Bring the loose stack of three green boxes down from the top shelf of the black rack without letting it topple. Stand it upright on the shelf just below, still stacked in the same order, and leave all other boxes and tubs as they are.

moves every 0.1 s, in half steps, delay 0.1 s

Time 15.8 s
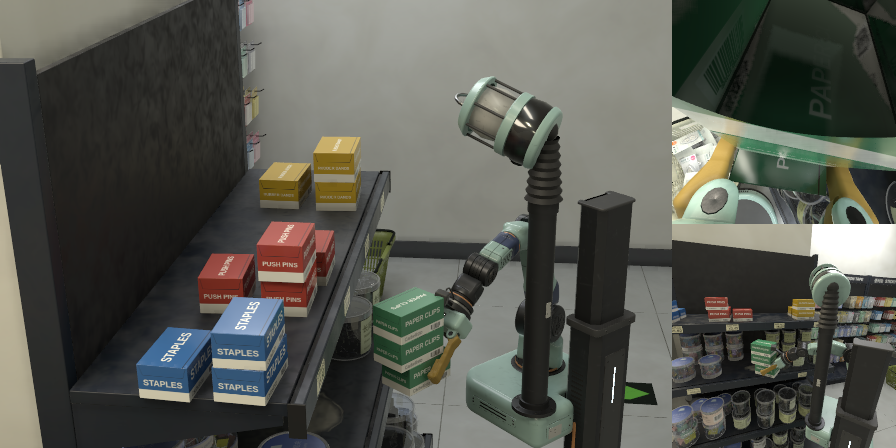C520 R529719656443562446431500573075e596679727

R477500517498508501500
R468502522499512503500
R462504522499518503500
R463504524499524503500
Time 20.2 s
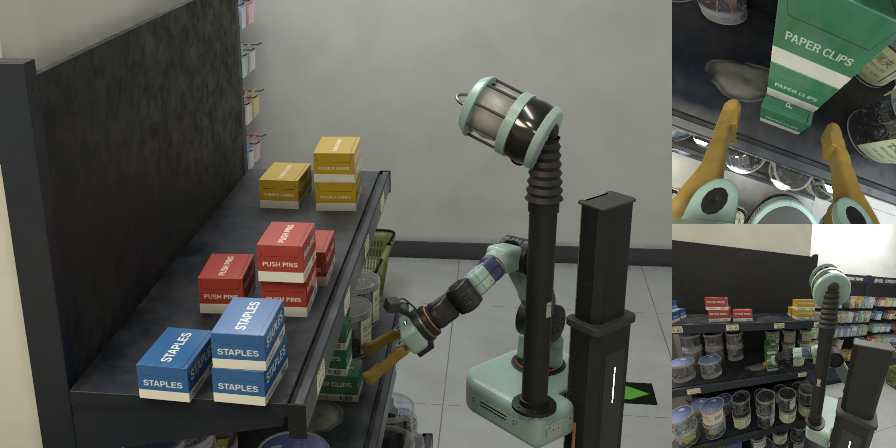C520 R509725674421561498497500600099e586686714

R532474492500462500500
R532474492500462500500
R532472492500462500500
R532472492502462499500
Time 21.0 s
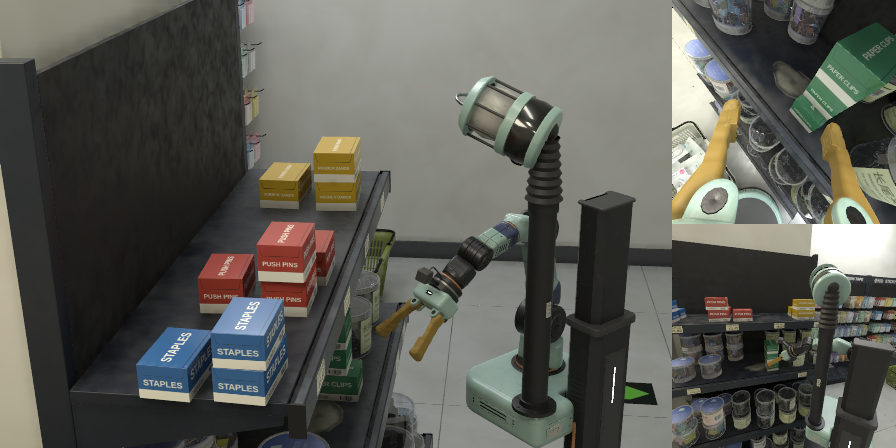C520 R523712670434561457446500584099e598678731

R522480496500490500500
R512490497
hold
hold
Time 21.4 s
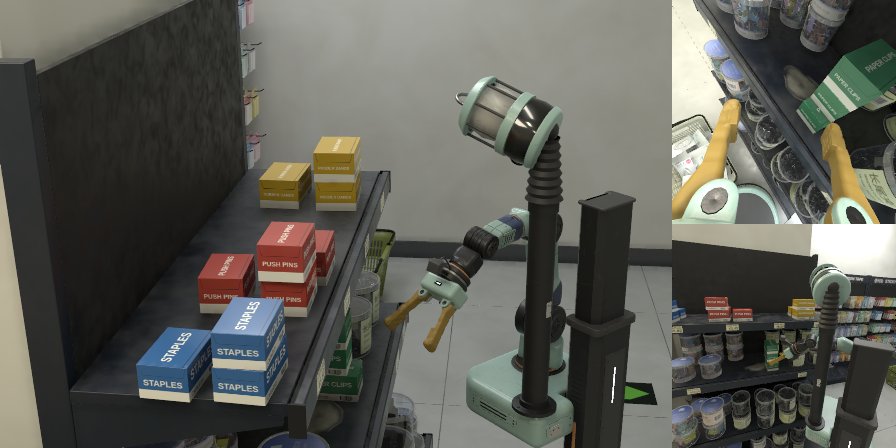C520 R527708670437561453441500580099e600678734

hold
hold
hold
hold
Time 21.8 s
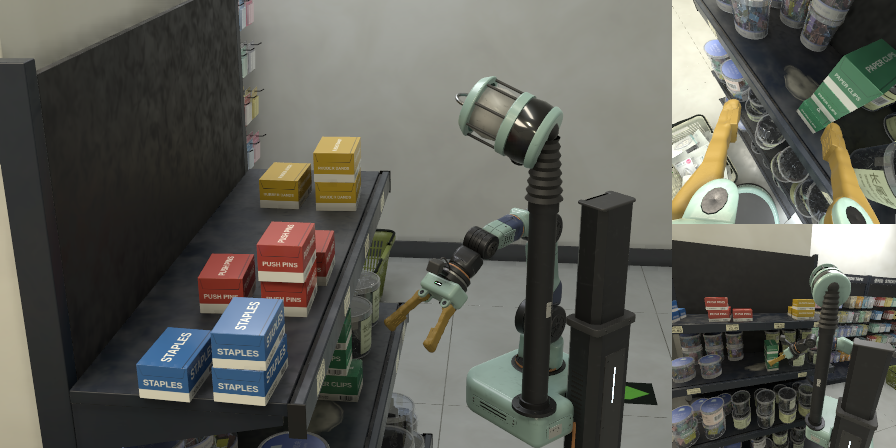C520 R527708670437561453441500580099e600678734

hold
hold
hold
hold
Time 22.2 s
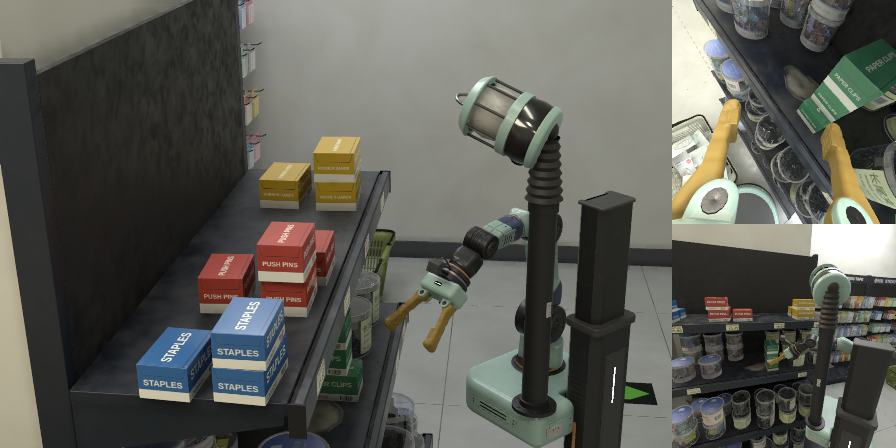C520 R527708670437561453441500580099e600678734

done
